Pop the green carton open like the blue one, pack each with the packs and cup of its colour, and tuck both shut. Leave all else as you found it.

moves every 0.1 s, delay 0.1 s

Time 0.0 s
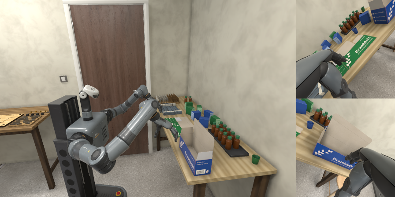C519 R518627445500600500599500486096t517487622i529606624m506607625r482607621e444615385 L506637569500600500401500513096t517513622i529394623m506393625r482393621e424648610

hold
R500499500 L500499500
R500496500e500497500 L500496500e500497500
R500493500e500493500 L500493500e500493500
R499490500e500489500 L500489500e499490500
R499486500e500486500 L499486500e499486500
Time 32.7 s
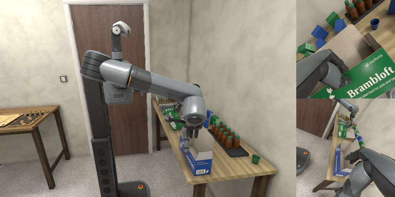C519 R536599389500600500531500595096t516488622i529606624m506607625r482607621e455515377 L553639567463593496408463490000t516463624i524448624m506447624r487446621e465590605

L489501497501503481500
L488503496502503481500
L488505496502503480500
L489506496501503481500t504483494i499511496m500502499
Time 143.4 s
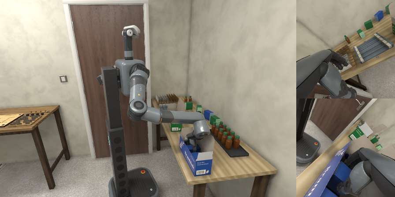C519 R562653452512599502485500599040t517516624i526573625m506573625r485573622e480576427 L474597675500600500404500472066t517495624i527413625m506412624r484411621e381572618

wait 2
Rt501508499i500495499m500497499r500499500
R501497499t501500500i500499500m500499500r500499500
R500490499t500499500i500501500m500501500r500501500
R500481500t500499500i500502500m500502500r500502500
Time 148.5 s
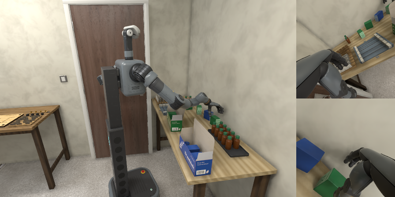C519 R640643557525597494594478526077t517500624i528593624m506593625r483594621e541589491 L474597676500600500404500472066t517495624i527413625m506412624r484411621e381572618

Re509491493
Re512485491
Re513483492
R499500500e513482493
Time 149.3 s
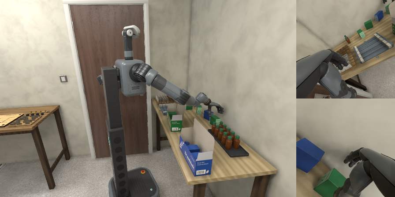C519 R640643557525597494594477525077t517500624i528593624m506593625r483594621e549579486 L474598676500600500404500472066t517495624i527413625m506412624r484411621e381572618

hold
hold
R502508498500501500500t500502500i500495501m500497500r500496500
R503517497500502500500t500507500i499490501m500492500r501491500
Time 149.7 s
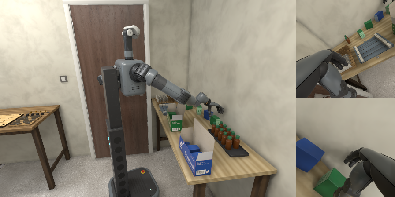C519 R640644556525597494594477525077t517500624i528593624m506593625r483594621e549578486 L474597676500600500404500472066t517495624i527413625m506412624r484411621e381572618

R503519497t500510500i499488500m500489500r501488500
R501518499t500510500i499490500m500488500r501488500
R500517499t500510500i499490500m500488500r501488500
R500515499t500509500i499488500m500487500r501488500
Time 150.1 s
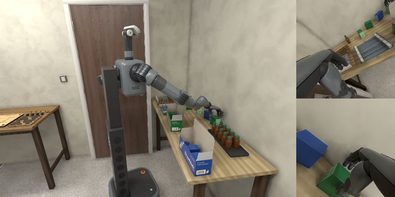C519 R641652556524597493595478524053t517511624i527580625m506580625r484580621e548581490 L474598676500600500404500472066t517495624i527413625m506412624r484411621e381572618

R500509499t500509500i499489500m500489500r501490500
Rt500499499i500498499m500499499r500499500
Rt501506499i500497499m500500499r500499500
Rt501513498i500495498m500499498r500498499
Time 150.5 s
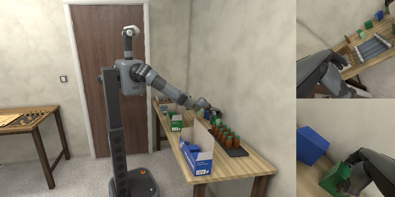C519 R641654555525597493594477524044t517513624i526573625m506573625r485573621e547582492 L473597676500600500404500472066t517495624i527413625m506412624r484411621e381572618

Rt501516498i499492498m500496499
hold
R499500500t501516498i499490498m500494499
R500492500
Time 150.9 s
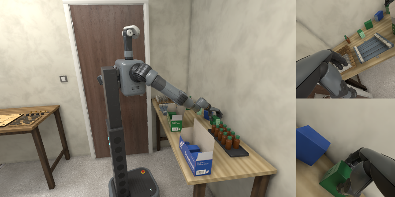C519 R641655555525597493594478524042t517515623i526573624m506573624r485574621e547583492 L473597676500600500404500472066t517495624i527413625m506412624r484411621e381572618

R499481500500499500500t502516498
R495468501500493500500
R488459504500486501500e510479466
R481455507501483501500e511474465
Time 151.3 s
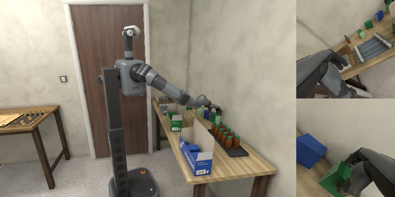C519 R640645556525597495593478531041t517514623i526572624m506572624r485573621e548580486 L474598676500600500404500472066t517495624i527413625m506412624r484411621e381572618

R476454511501482501500
R472456514500481501500
R470457516500481501500
R467460517500481501500
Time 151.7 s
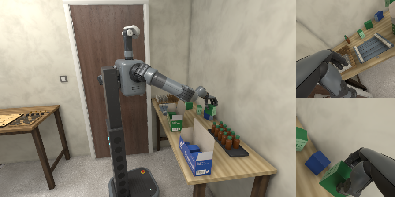C519 R629626562524597502581478554041t517514623i526572624m506572624r485573621e551569472 L474597675500600500404500472066t517495624i527413625m506412624r484411621e381572618

R464461517501481501500
R462463517501481501500e504472486
R460465517500481501500
R458468518500481501500
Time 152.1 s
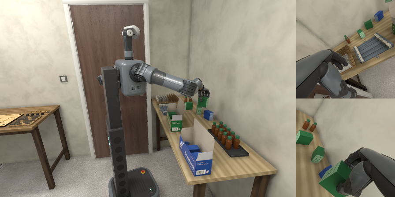C519 R613610570522597510563478575041t517514623i526572624m506572624r485573621e553559465 L474597676500600500404500472066t517495624i527413625m506412624r484411621e381572618

R457471518501481500500
R456474518501481500500
R454476517500481500500
R452479516500481500500
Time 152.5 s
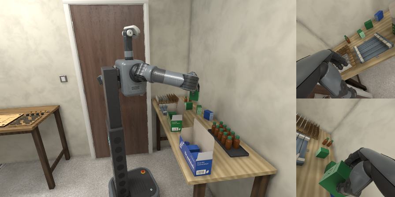C519 R595598578519597516540478589041t517514623i526572624m506572624r485573621e554550462 L474598676500600500404500472066t517495624i527413625m506412624r484411621e381572618

R452482515500481500500
R451486514500481500500e503485503
R450490513500481500500e503487504
R449494511500481500500e503492505
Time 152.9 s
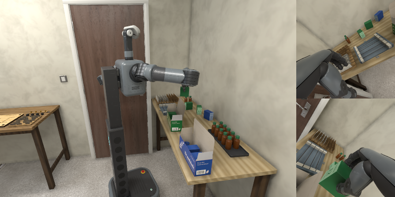C519 R573591585514597521512477597041t517514623i526572624m506572624r485573621e555543463 L474597676500600500404500472066t517495624i527413625m506412624r484411621e381572618

R448497510500481500500e504493508
R448502508500481500500
R449504506500482500500
R457507504500485500500
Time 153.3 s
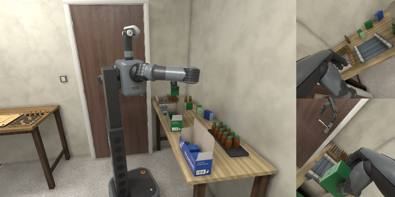C519 R551591590509597524484478596041t517514623i526572624m506572624r485573621e556541466 L474597676500600500404500472066t517495624i527413625m506412624r484411621e381572618

R467505502500488500500t500517498i500491499m500496499
R482503500500493500500
hold
R500500500
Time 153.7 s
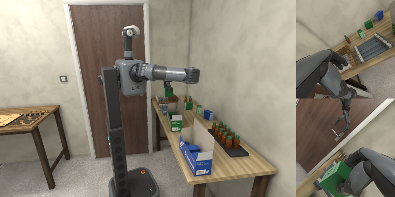C519 R539593591506597525470478593041t517514624i526572625m506572624r485573621e558542469 L474598676500600500404500472066t517495624i527413625m506412624r484411621e381572618

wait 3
R500499500
hold
R500499500
hold
hold
B500500495
B500500482
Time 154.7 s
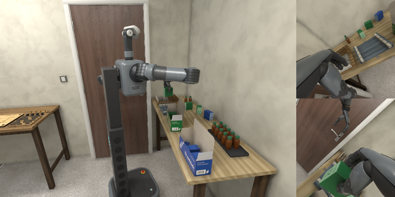C519 R539593591506597525471478593041t516514624i526572625m506572624r485573621e558542470 L474598676500600500404500472066t517495624i527413625m506412624r484411621e381572618

B500500462
L502500499 B500500446
B500500439
L502499498 B500500443
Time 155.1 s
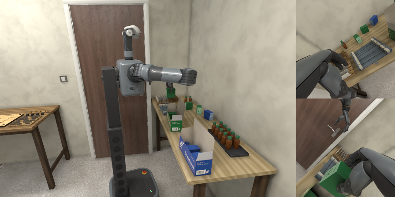C519 R545593580509597524482478596041t516514624i526572625m506572624r485573621e551542459 L490598672500600500401500483066t517495624i527413625m506412624r484411621e389573625

R500499499 L500499499 B500500453
B500500470
L497500502 B500500489
R498499502
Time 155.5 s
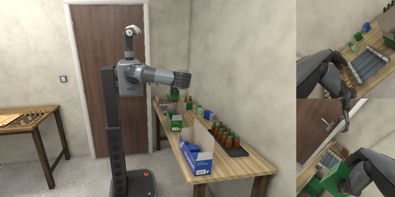C519 R550593567511597523494477597041t516514624i526572625m506572624r485573621e538542445 L507597665500600500400500496066t517495624i527413625m506412624r484411621e403572633

R499500502t502517497
hold
hold
hold
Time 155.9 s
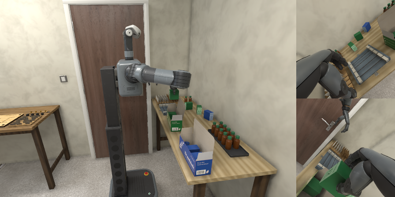C519 R549593569511597523493478597041t517514624i526572625m506572624r485573621e539542446 L506598666500600500400500495066t517495624i527413625m506412624r484411621e403572632

hold
L499500500
hold
hold
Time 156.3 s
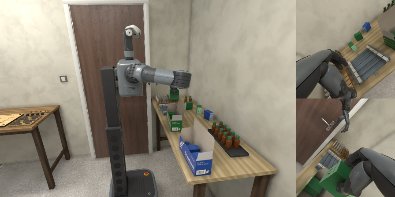C519 R549593568511597523493478597041t517514623i526572625m506572624r485573621e539542446 L506597666500600500400500495066t517495624i527413625m506412624r484411621e403573632

R499511499
R499523499501500501500
R498533500
R497540500501500501500
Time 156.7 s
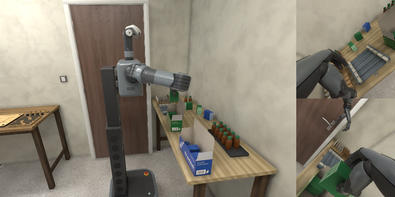C519 R549600568511597524494477597041t517514623i526572625m506572624r485573621e538546446 L506597666500600500400500495066t517495624i527413625m506412624r484411621e403573632

R499543500
R501543499500500499500
R502536499499500499500
R501527499
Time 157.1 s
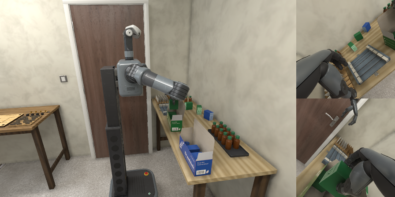C519 R549619568510597524494477597041t517514623i526572625m506572624r485573621e536558447 L506597666500600500400500495066t517495624i527413625m506412624r484411621e403572632

R501514500
hold
hold
L499500500
R500501501
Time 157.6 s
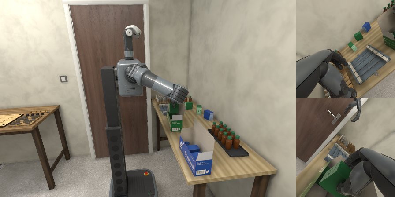C519 R549624568510597523494477597041t517514623i526572625m506572624r485573621e535562448 L506598666500600500400500495066t517495624i527413625m506412624r484411621e403572632

R502508504499502500500
R503517507499503500500 L501500500
R502527506
R500533503 L500500500
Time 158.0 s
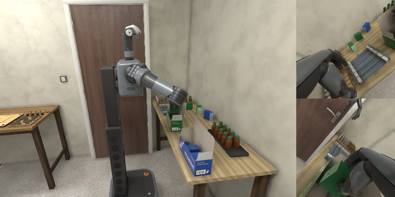C519 R550628569511597522496478598041t517514623i526572625m506572624r485573621e535566450 L506598665500600500400500495066t517495624i527413625m506412624r484411621e403573632

R499533505
R499527509
R499515515
R499505520
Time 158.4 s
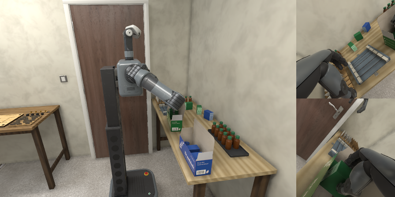C519 R550642572511597522496478598041t517514623i526572625m506572624r485573621e533575455 L506597665500600500400500495066t517495624i527413625m506412624r484411621e403573632

R499500523
R500499521
R500499512
hold
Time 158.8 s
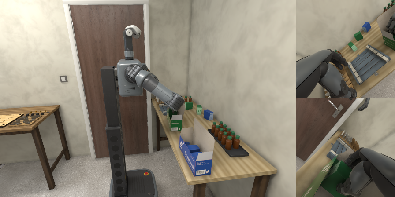C519 R550643581511597522496479598041t517514623i526572625m506572624r485573621e534579463 L506598666500600500400500495066t517495624i527413625m506412624r484411621e403573632

R500498492
R500498484
R500500480
R500503480
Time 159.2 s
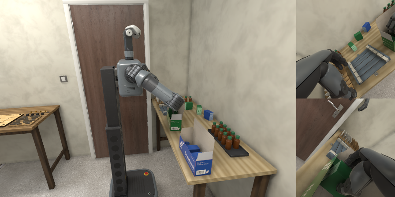C519 R550643579511597522496478598041t517514623i526572625m506572624r485573621e533578460 L506598666500600500400500495066t517495624i527413625m506412624r484411621e403573632

R500509486
R501516493
R500519498
R500518500
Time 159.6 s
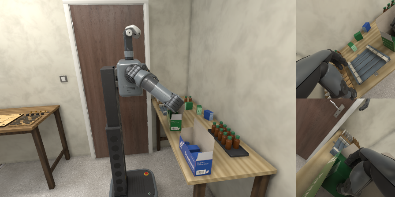C519 R550647573511597522496478598041t517514623i526572625m506572624r485573621e531578456 L506597665500600500400500495066t517495624i527413625m506412624r484411621e403573632

R500516500
R499512500
R499506500
hold
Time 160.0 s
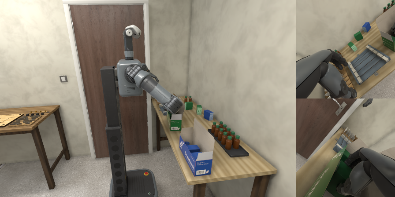C519 R550654573511597522496478598041t517514623i526572625m506572624r485573621e530581458 L506598666500600500400500495066t517495624i527413625m506412624r484411621e403573632

hold
Rt500513499i500493499m500497500r500498500 L512506498500501501500t500503500i500497500m500497500r500498500
R500498499t500504500i500498500m500499500r500499500 L524514496501502501500t500505500i501494500m500494500r500495500
R501491500t500499500i500501500m500501500r500501500 L536519495502502501500
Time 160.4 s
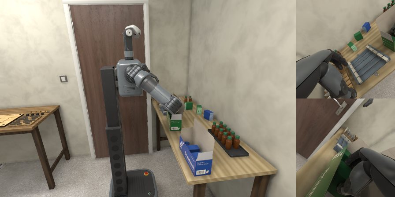C519 R550654573511597522496478598041t517514623i526572625m506573625r485573621e530582458 L508599665499600500400499496067t517495624i527412625m506412625r484411621e404573634

R501481500t500499500i500501500 L543522493501502502500
R501472500t500499500i500502500m500502500r500502500 L546522491501502502500
R500465500t500498500i500502500m500503500r500503500e510480493 L547521491502502501500t500501500
R500457499500501500500t500496500i501507500m500507500r499507500 L547519490502502501500
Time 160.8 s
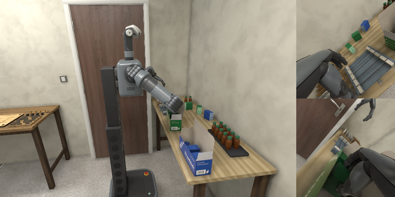C519 R550647573511597522496478598045t517512624i526574625m506574625r485574621e531578456 L525608662496600502400496499076t517499624i528407625m506406624r483407621e416574645

R500452497t500491500i501513500m500512500r499512500 L548518490501502501500
R501449494499501501500t500493500m500511500r499511500 L548517489501502501500
R502448490499502501500t500497500 L549516489501502500500
R503449485499503501500 L550515488501502500500
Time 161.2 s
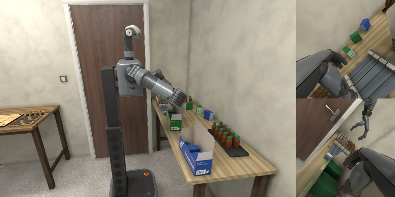C519 R550626571511597521498479598064t517505624i527586625m506585625r484585621e535567451 L546616658493600504400493502077t517500624i528407625m506406624r483407621e435575654

R504452479498504501500t500501500 L549514487501502500500
R507457471497505502500 L549513486501502499500
R510462464497507502500 L549512485501502499500
R512471458497509502500 L549511484501502499500
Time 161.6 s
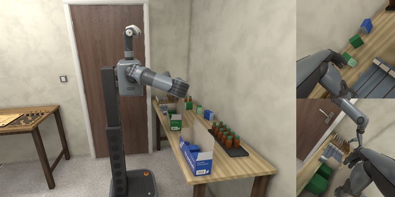C519 R552605562511598518504481598066t517505624i527588625m506588625r484588621e535551442 L567623652493600505400492505077t517500624i528407625m506406624r483407621e457579656

R514480453496510502500e475464468 L549511484501502499500
R515489451496511502500e470468472 L549512482500503499500
R515495452496512502500e468479475 L547511482500503498500
R512500462497510502500e472503480 L537508485501502498500
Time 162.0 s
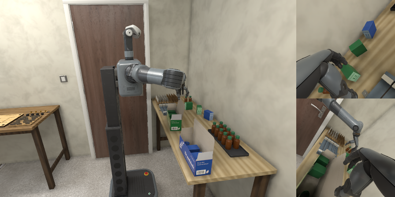C519 R557596542511599512519486597066t517505624i527588625m506588625r484588621e523536429 L588628645493600506401492508077t517500624i528407625m506406624r483407621e478583650

R509502473498508501500e477525484 L526506489501502498500e515502491
R506503479498507501500e479537488 L519505491e518502489
R505502480499506501500e480530491 L519505492500501499500
R507503476499507500500e478519491 L522505491501502499500
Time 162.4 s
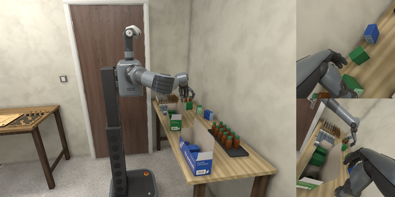C519 R561596528510599507532490594066t517505624i527588625m506588625r484588621e512544421 L601631640494600507401494510077t517500624i528407625m506406624r483407621e490584645

R508506467498510500500e473511489 L528508486501503498500
R509507460498512501500e469501487 L534510482501503498500
R508508455498514502500e466495487 L537513479502504497500
R506509451498516502500e465482488 L538515477502505496500
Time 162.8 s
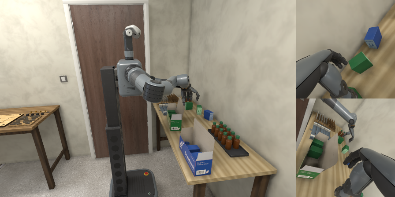C519 R564598515509599504545492589066t517505624i527588625m506588625r484588621e500548416 L613635635496600508401495514077t517500624i528407625m506406624r483407621e501583637

R503508452498515501500e467462490 L532515479502505497500
R500506460498513501500e472468493 L522512484502504497500
R498505467499511501500e471500495 L515510490501503497500
R496504463499512501500e462522494 L509507494501503498500
